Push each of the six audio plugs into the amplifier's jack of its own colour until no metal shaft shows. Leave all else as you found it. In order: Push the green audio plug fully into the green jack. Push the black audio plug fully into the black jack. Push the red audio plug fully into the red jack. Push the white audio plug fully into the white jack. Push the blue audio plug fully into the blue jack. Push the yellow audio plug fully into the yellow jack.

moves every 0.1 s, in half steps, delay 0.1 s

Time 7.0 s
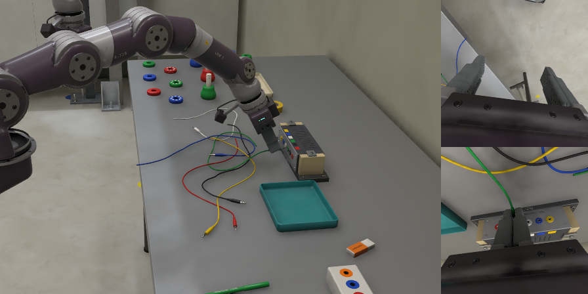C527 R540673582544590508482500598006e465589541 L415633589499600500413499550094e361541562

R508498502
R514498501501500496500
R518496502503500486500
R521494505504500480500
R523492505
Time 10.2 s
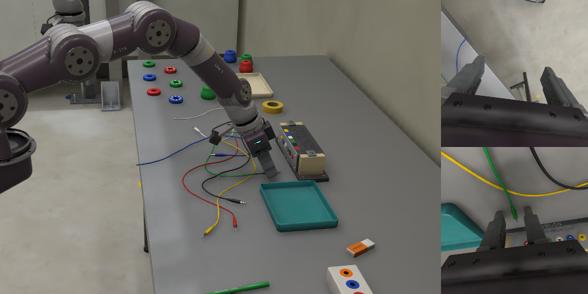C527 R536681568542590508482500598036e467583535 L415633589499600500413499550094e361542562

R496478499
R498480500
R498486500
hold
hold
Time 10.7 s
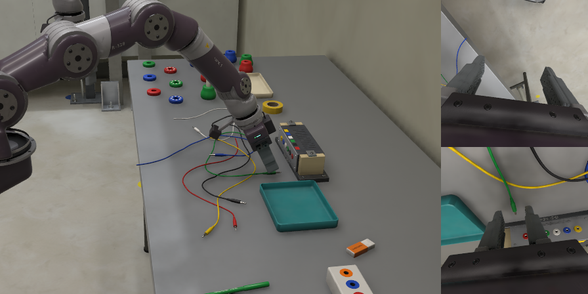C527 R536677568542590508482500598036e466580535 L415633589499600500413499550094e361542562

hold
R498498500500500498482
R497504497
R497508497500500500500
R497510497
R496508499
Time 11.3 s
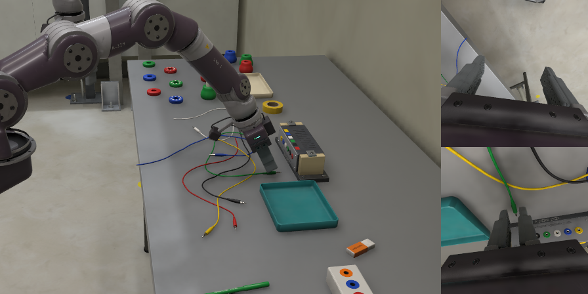C527 R536679567543590508482500598018e466581535 L415633589499600500413499550094e361542562

R496508499
R498510500
R498510500
R498508500
R496508499
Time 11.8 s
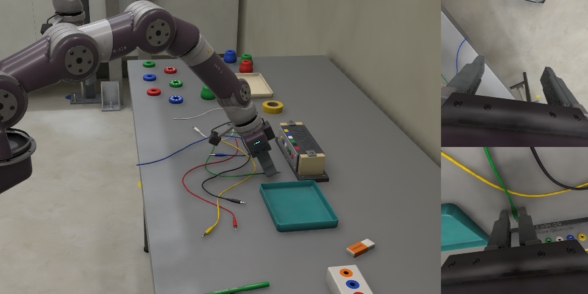C527 R536682567543590508482500598018e467584535 L415633589499600500413499550094e361541562

R498498500
hold
hold
hold
hold
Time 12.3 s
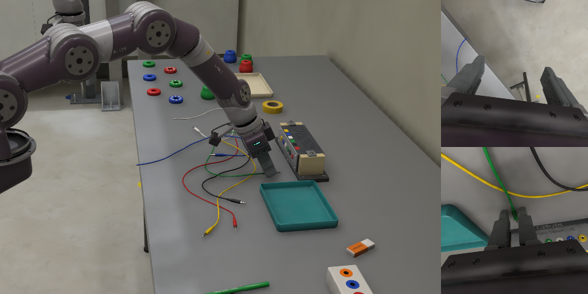C527 R536682567543590508482500598018e467584536 L415633589499600500413499550094e361542562

hold
hold
R496500499500500500482
hold
hold
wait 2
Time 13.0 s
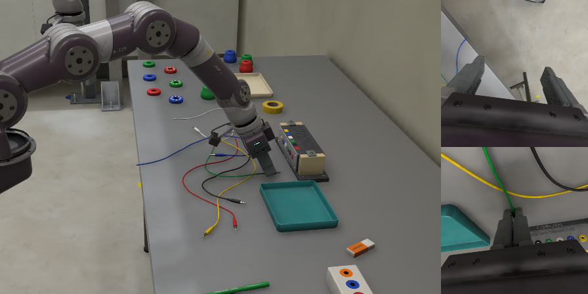C527 R536682567543590508482500598007e467584536 L415633589499600500413499550094e361542562

hold
R496482499
R496464507
R504450538
R512454564500500498500
R514470565
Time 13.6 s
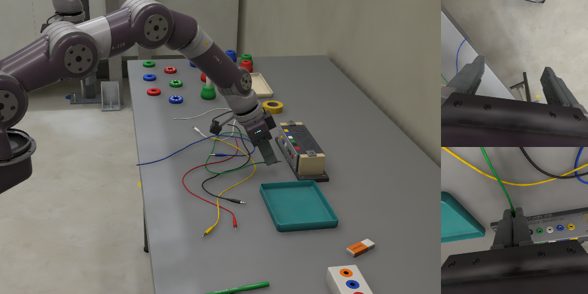C527 R538673577543590508482500598007e465583538 L415633589499600500413499550094e361541562

R512488548
R507496526
hold
hold
hold
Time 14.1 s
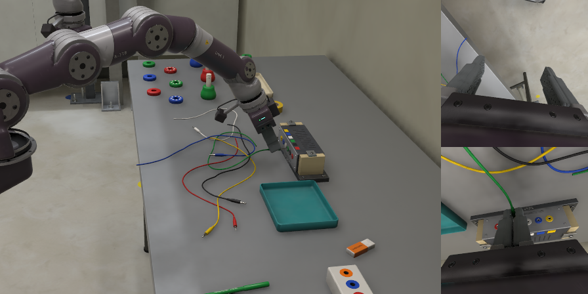C527 R539673581543590508482500598007e465587541 L415633589499600500413499550094e361541562

R498498500
hold
hold
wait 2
R500498500
R504500501
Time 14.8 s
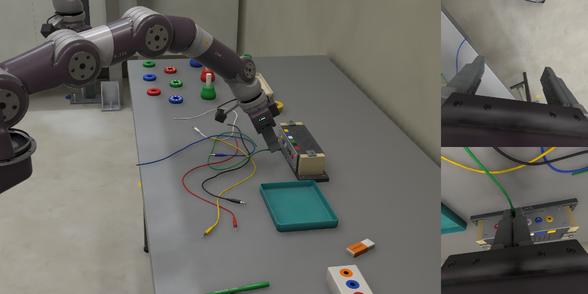C527 R540673581543590508482500598007e465588541 L415633589499600500413499550094e361541562

R506500501
R508498502
R508496500
R508496500501500496500
R512496501502500490500
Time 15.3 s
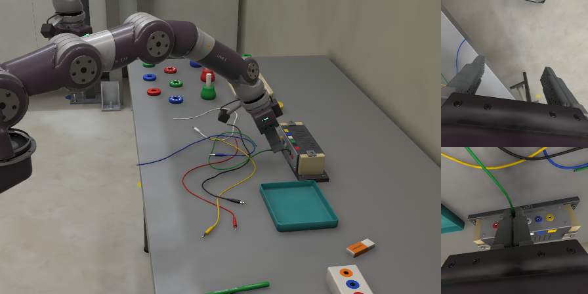C527 R542673582543590508482500598007e466591541 L415633589499600500413499550094e361541562

R512494501503500484500
R510494502
R512494503501500494500
hold
R514494501
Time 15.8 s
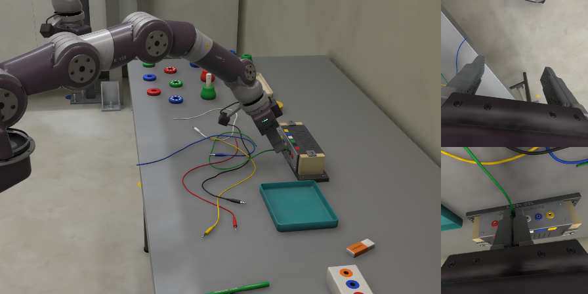C527 R543673582548587509482500598007e465591541 L415633589499600500413499550094e361542562

R516494501
R516496501
R512496501
R514496501
R516496501501500494500
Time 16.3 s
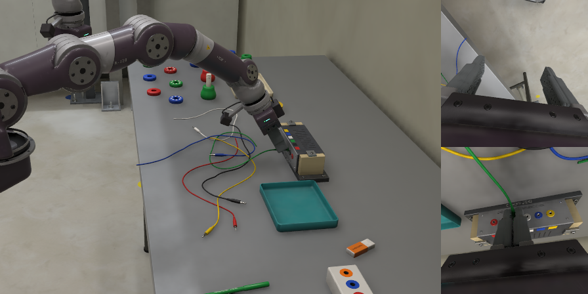C527 R544673582548587509482500598007e466593541 L415633589499600500413499550094e361542562

R520496502
R522496503
R524496503
R502502498500500500500
hold
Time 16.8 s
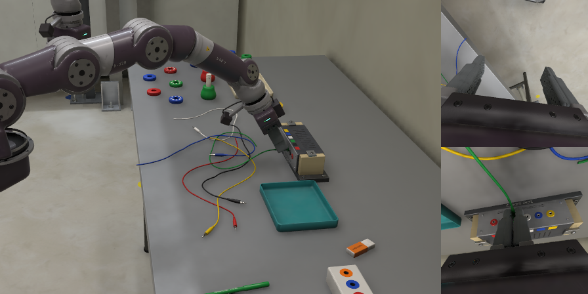C527 R544673583547588508482500598007e466594541 L415633589499600500413500550094e361542563

hold
hold
hold
hold
R504500499
hold
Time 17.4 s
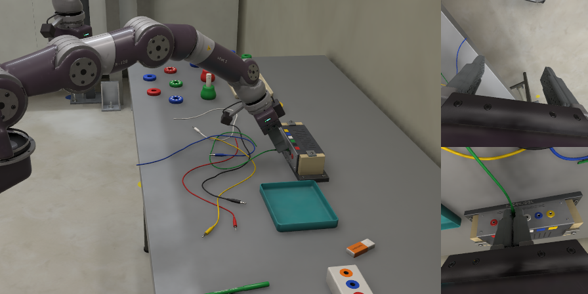C527 R544673583547588508482500598007e466593541 L415633589499600500413499550094e361542562

hold
hold
R498498500500500500500
hold
hold
hold
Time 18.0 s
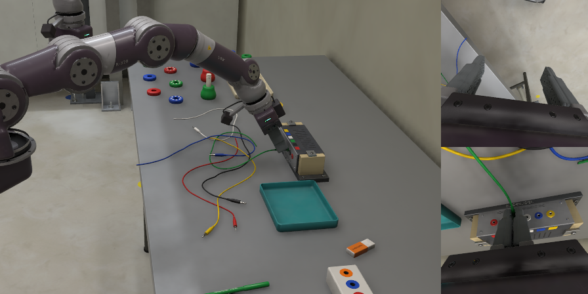C527 R544673583547588508482501598007e466593541 L415633589499600500413499550094e361542562

R496496499
hold
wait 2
R496496499500500500510
R496496499500500500504
R496494499
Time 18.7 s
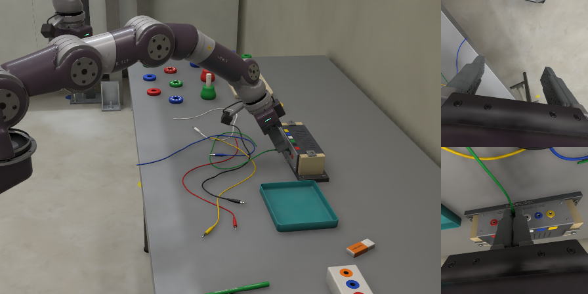C527 R544673583547588508482501598016e466592541 L415633589499600500413499550094e361541562

R495484497500500498500
R488472491500502498500
R471452473502508500500
R454446449501514504525
R444466422501524506500
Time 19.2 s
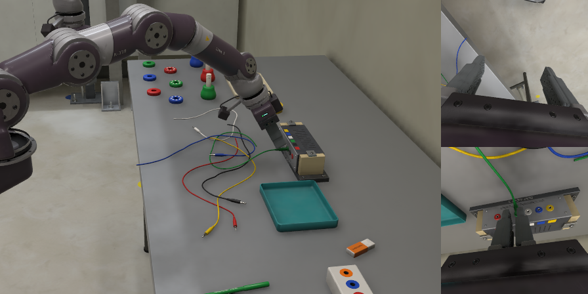C527 R540666579547588507486499599013e463578539 L416633589499600500413499550094e361541562

R436492402500532508500
R433506395500536508500
R433508395500538508500
R432512393499540506500
R433520397499536506500
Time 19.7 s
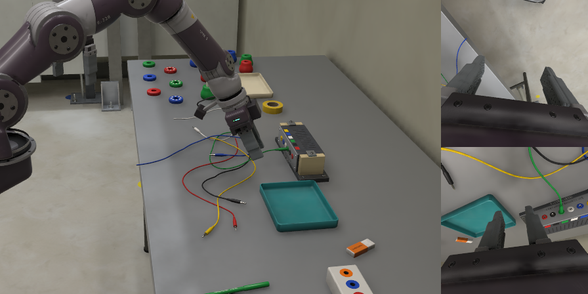C527 R524665553543590495516498599036e457561529 L416633589499600500413499550094e361542562

R445542416499528504500
R458560438497520503500
R475554464498510502500
R487538483
R493516494
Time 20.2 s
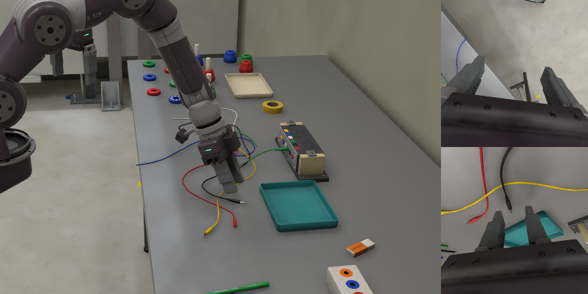C527 R513677536539591486534499594036e458566526 L416633589499600500413499550094e361542562

hold
hold
hold
R498498498500500500482
R499500494
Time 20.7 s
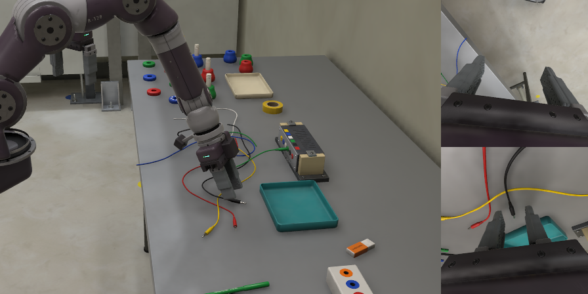C527 R513678536539591486534500594033e459566526 L415633589499600500413499550094e361542562

R500502492500502500500
R500504492
R499506494500502500500
R499508496
R498508500
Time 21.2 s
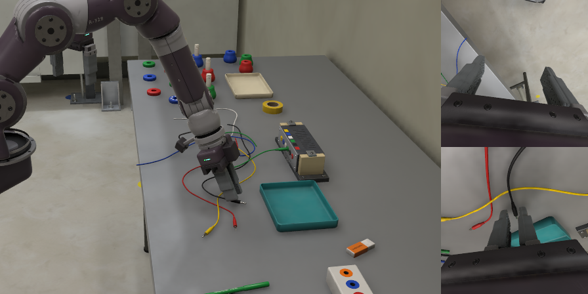C527 R513680534538591485535500593018e460568526 L415633589499600500413499550094e361542562

R498508500
R498508500
R498510500
R498512500
R498498500
